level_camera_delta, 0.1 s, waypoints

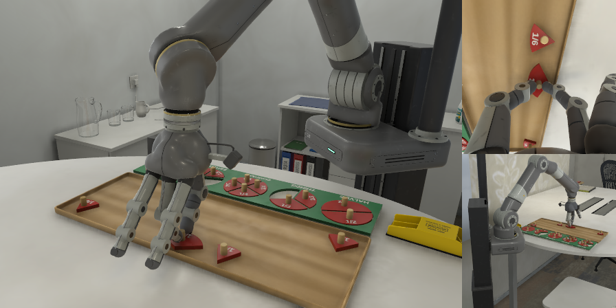R -81 354 585, -3 100 -5, -43 -6 -90, 9, tips 0 -17 176, 30 123 159, 0 16 178, -30 125 157. Base. Camera 393, 0 35 94, 100 -1 0

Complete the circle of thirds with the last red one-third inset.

R500495500500500500497t500500499i500498502m500498499r500495504 B500500500
